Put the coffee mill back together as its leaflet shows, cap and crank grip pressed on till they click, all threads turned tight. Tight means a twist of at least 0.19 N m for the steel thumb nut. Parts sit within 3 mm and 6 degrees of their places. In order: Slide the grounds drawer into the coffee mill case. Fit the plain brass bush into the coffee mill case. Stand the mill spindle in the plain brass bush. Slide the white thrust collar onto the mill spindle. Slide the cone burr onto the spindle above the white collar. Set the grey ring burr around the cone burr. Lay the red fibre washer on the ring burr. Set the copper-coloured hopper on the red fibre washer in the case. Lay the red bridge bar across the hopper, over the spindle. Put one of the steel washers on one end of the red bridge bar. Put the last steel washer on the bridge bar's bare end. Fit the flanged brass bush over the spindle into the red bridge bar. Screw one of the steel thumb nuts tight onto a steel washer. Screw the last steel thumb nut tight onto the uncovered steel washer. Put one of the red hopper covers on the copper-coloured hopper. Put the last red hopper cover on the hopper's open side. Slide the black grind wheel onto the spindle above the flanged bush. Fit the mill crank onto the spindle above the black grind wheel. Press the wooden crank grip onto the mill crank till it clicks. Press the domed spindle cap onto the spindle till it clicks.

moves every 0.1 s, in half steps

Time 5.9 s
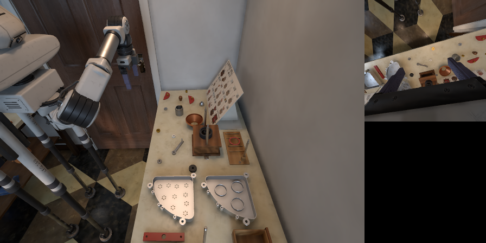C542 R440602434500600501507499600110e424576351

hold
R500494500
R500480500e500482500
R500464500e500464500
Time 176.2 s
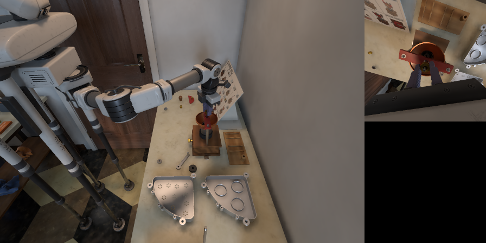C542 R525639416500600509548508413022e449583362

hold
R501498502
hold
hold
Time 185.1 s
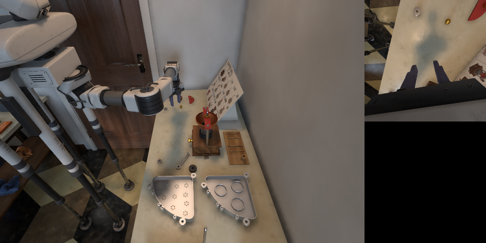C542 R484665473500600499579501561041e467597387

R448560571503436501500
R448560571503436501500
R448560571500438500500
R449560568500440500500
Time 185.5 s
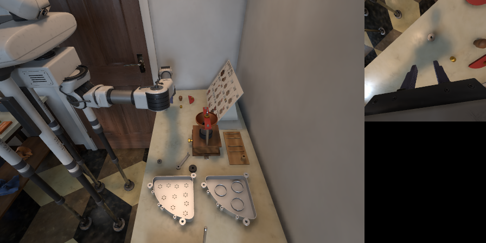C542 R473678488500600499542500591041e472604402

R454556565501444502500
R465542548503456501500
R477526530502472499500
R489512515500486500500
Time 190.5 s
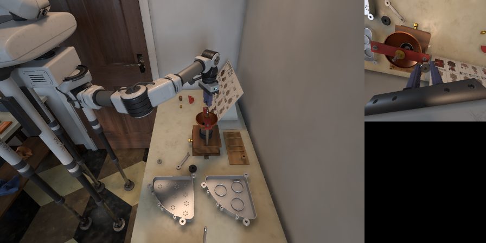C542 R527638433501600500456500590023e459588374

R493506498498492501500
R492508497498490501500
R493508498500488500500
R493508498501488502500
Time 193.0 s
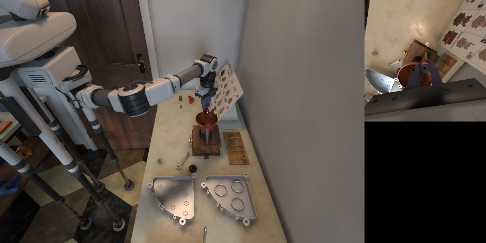C542 R525643433500600500582500557022e458586372

R501500502497620499500
R501500502499620498500
R501500502499620498500
R501500502499620498500
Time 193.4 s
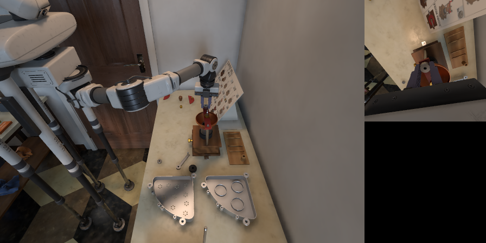C542 R525643433500600500596500471022e457582373

R501500502499620498500
R501500502497620499500
R501500502497620499500
R501500502497620499500e499494503
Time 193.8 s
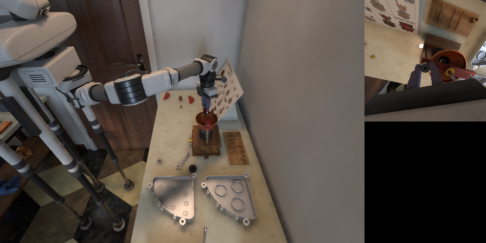C542 R525643433500600500537500407022e456577375

R501500502497620499500
R501500502499620498500e503502501
R501500502497618499500e503504501
R501500502497618499500
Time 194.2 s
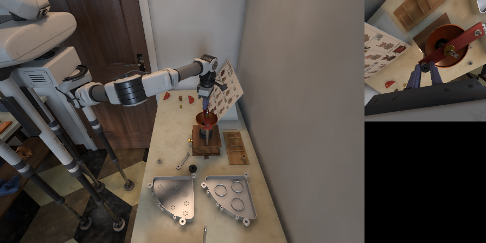C542 R525643433500600500451500413022e456577375

R501500502497620499500e503502503
R500500500497620499500
R500500500497620499500e499494503
R500500500497620499500e502506499
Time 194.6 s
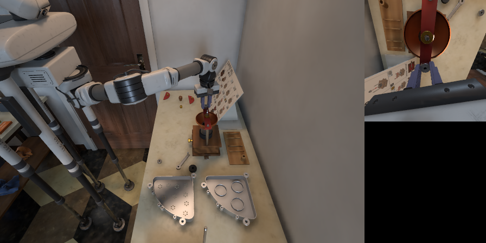C542 R525643433500600500401500484022e456576375

R500500500500620500500
R500502500500614500511
R500500500498576501500
R500500500500536500500
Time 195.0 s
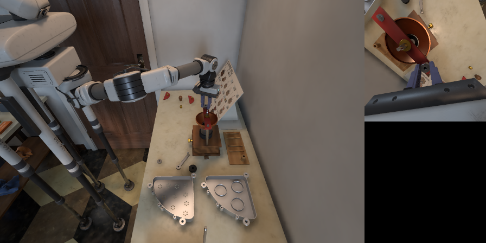C542 R525643433500600500412500547022e456575376

R500500500500512500500
hold
hold
hold
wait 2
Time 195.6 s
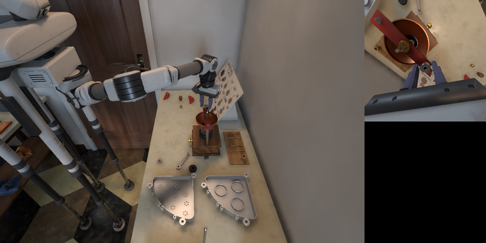C542 R525643433500600500414500552033e456575376

R500500500500450500500
R500500500500400500500
R500502500500382500500
R500500500503380501500
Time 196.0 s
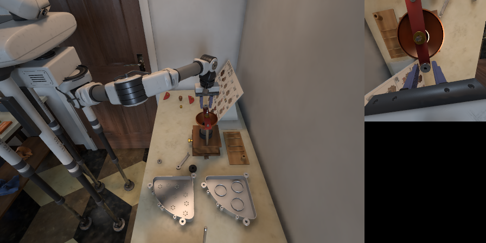C542 R525643433500600499401500485033e457578375

R500500500501380502500
R500500500500380500500
R500500500502380499500
R500500500503380501500
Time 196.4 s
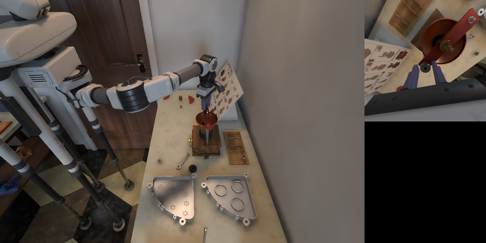C542 R525643433500600500441500419033e457582373

R500500500501380502500
R500500500500380500500
R500500500500380500500
R500500500501382502500
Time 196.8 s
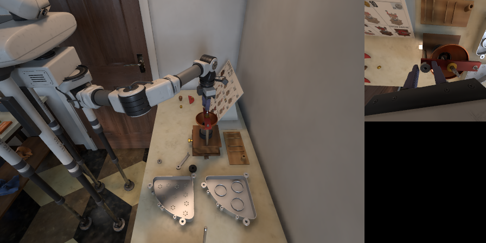C542 R525643433500600499537499407033e458586373

R500500500503382501500
R500502500503380501500
R500500500500380500500
R500498500500380500500
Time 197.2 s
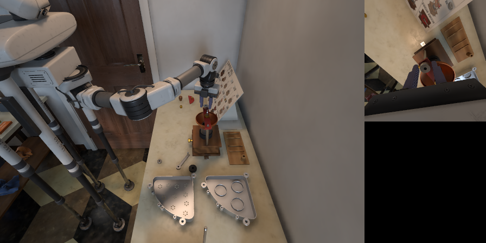C542 R525643433500600500596500470033e459590372

R500500500501380502500
R502502499501380502500
R500500500502380499500
R500500500503380501500
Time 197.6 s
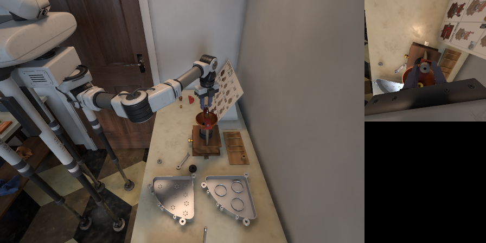C542 R525643433500600500583500556033e459592372

R500500500501380502500
R500500500500380500500
R500500500500380500500
R500500500501388502467
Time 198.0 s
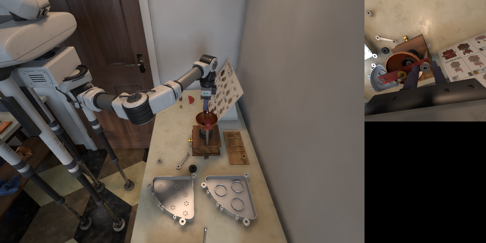C542 R525643433500600500508500600033e459594372

R500500500501424502500
R500500500500464500500
hold
R500500500500498500500
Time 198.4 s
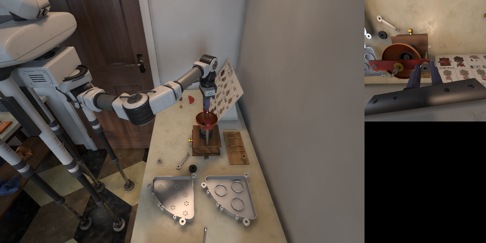C542 R525643433500600500482500598022e459595372

hold
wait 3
R500500500500550500500e499506498
R500500500500600500500
R500500500499618498500
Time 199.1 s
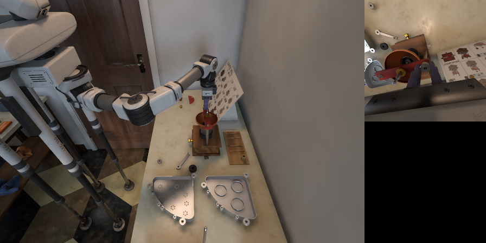C542 R525643433500600500518500598022e460595372

R500500500499618498500
R500500500497620499500
R500500500498620501500
R501500502499620498500
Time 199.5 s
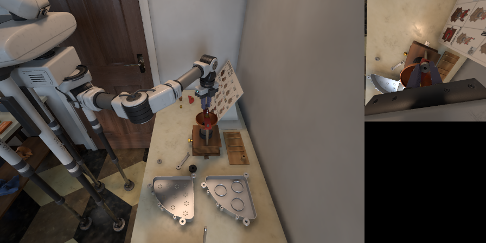C542 R525643433500600500588500548022e459593372

R501500502497620499500
R501500502500620500500
R501500502499620498500
R501500502499620498500
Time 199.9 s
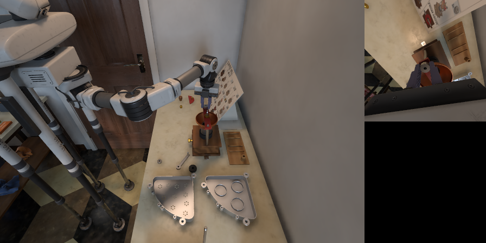C542 R525643433500600500592500461022e459590372

R501500502499620498500
R501500502499620498500
R501500502499620498500
R500500500497620499500
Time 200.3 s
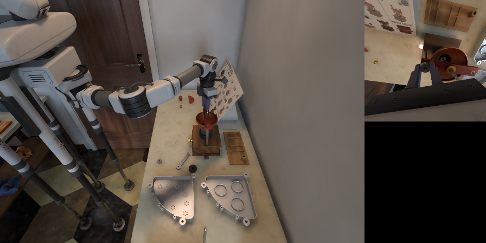C542 R525643433500600500527500404022e458587372

R500500500497620499500
R500500500497620499500
R500500500497620499500e500488504
R500500500497620499500
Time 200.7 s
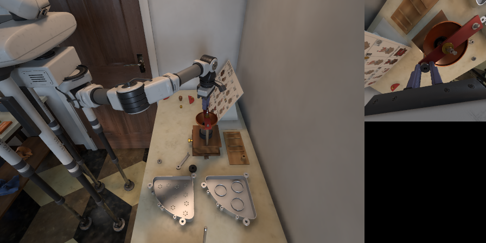C542 R525643433500600500441500419022e457583373

R500500500498620501500
R500500500498620501500
R500500500497618499500
R500500500498618501500
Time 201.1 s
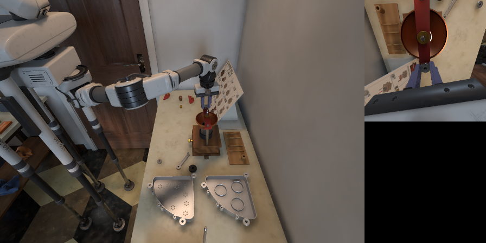C542 R525643433500600500400500495022e457579374

R500502500498612501511
R500500500498576501500
R500500500498536501500
R500500500500512500500
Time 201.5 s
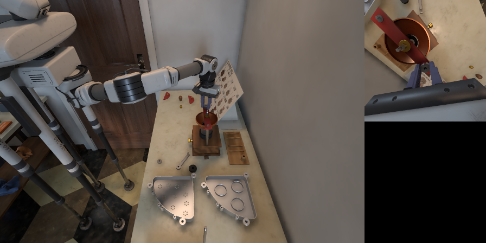C542 R525643433500600500413500550022e456576375

hold
hold
hold
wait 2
R500500500500450500500
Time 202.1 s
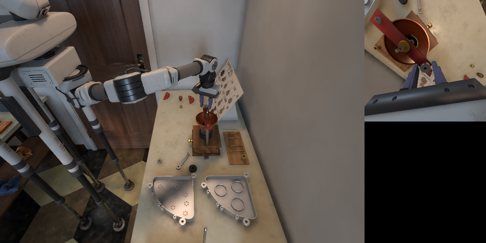C542 R525643433500600500414500551033e456576375

R500500500500400500500
R500502500501382502500
R500502500501382502500
R500500500500380500500
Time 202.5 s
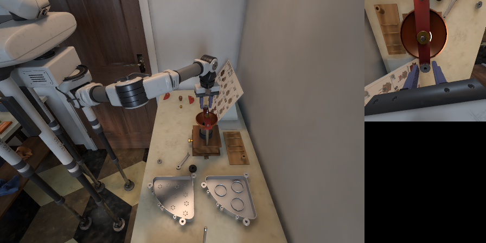C542 R525643433500600500404500473033e457580374

R500500500502380499500
R500500500501380502500
R502500499501380502500
R500500500500380500500
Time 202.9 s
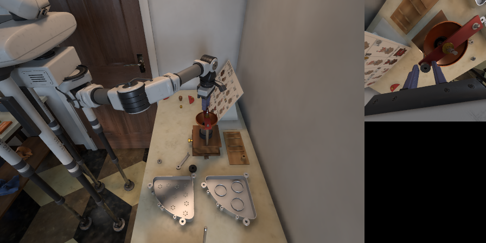C542 R525643433500600499461499408033e458584373

R500500500502380499500
R500500500503380501500
R502500499501380502500
R500500500500380500500
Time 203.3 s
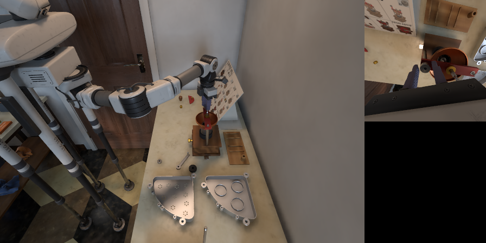C542 R525643433500600500538500407033e458588372

R500500500500380500500
R500500500501380502500
R500500500501380502500
R500500500503382501500
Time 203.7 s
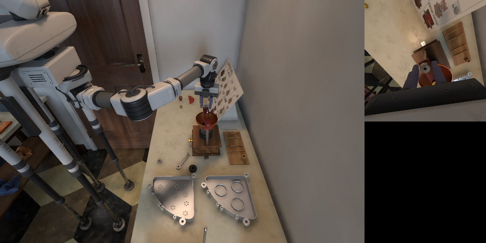C542 R525643433500600499598500483033e459591372

R500500500503382501500
R500500500500380500500
R500500500500380500500
R500500500501380502500
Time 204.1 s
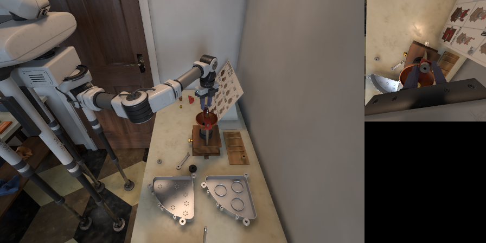C542 R525643433500600500582500557033e459593372

R500500500501380502500
R500500500501380502500e503514501
R500500500500388500467
R500502500500424500500
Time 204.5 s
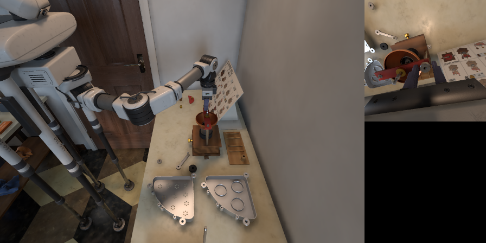C542 R525643433500600500498501600033e460596372

R500500500500464500500
hold
R500500500500498500500
hold
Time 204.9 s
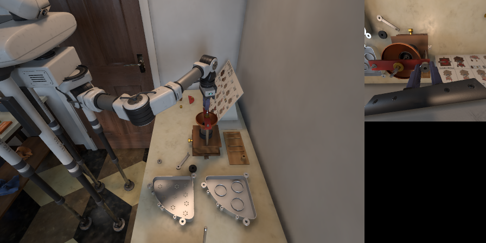C542 R525643433500600499482501598022e460596372

hold
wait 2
R500500500500550500500
R500500500500600500500
R500500500500618500500
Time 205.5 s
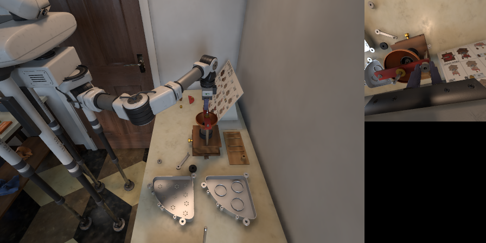C542 R525643433500600500518500598022e460595372

R500500500499618498500
R501500502499620498500
R501500502497620499500
R501500502497620499500
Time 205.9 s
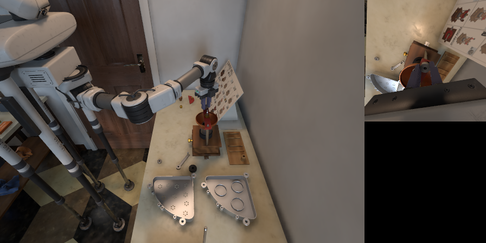C542 R525643432500600500588500548022e459593372

R501500502499620498500e501494502
R501500502499620498500
R501500502499620498500
R501500502499620498500
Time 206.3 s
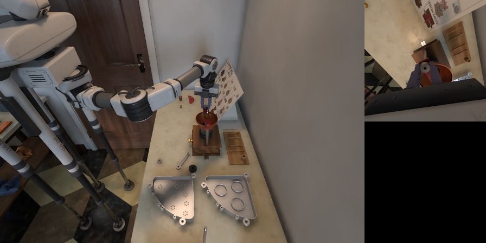C542 R525643432500600500592500461022e459591372

R501500502499620498500
R503500501499620498500
R503500501499620498500
R503500501497620499500
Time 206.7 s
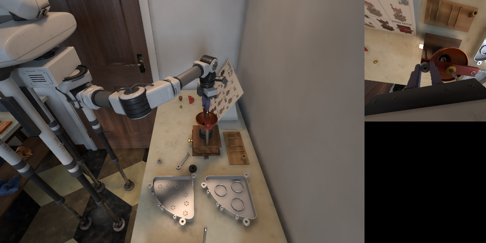C542 R525643433500600500527500404022e458588372

R503500501497620499500
R503500501497620499500
R503500501497620499500
R503500501497620499500
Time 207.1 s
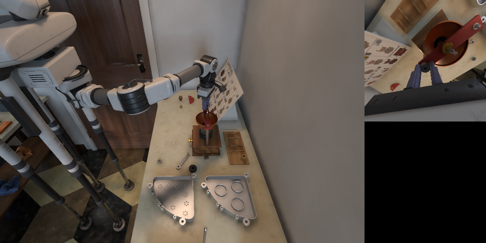C542 R525643433500600501442500419022e458584373

R502500499497620499500e498482505
R502500499497620499500
R502500499497620499500
R502500499496620500500
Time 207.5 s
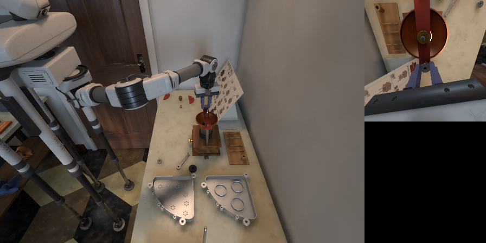C542 R525643433500600501400500495022e457579374

R500500500498612501511
R500500500498576501500
R500500500498534501500
R500500500500510500500
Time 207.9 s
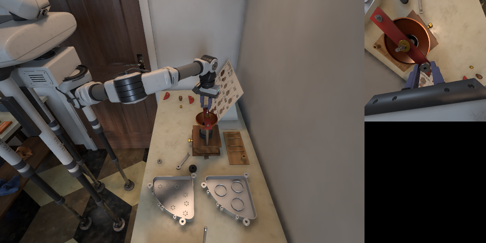C542 R525643433500600500413500550033e456576376

hold
R500500500500500500500
R500500500
hold
hold
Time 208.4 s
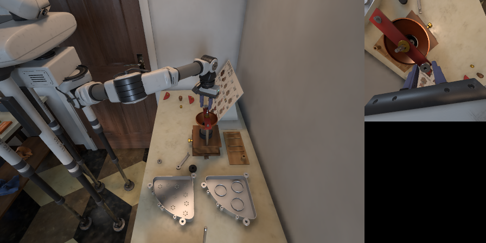C542 R525643433500600500414500551033e456576375

R500500500500450500500
R500500500500400500500
R500500500501382502500
R499500498501382502500
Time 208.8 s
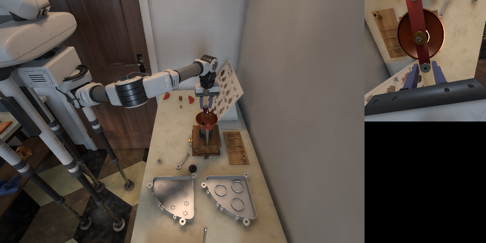C542 R525643433500600500401500484033e457579374

R500500500502380499500
R500500500502380499500e503526490
R500500500501380502500
R500502500501380502500
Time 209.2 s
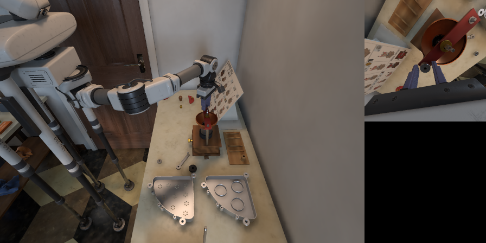C542 R525643433500600500442500419033e458584373

R500500500500380500500
R500500500502380499500
R502500499501380502500
R500500500501380502500
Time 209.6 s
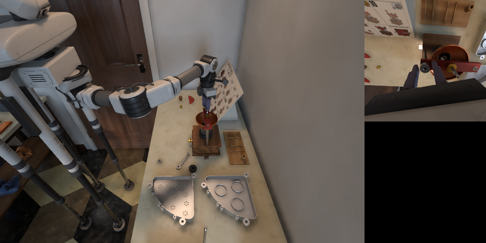C542 R525643433500600500527500404033e458588372

R500500500503380501500
R500500500502380499500
R500500500500380500500
R500500500500380500500
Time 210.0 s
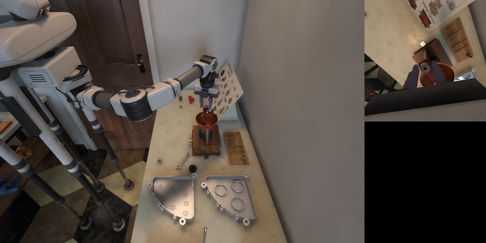C542 R525643433500600499596500472033e459591372

R500500500501382502500
R500500500501382502500
R500500500501380502500
R500500500501380502500
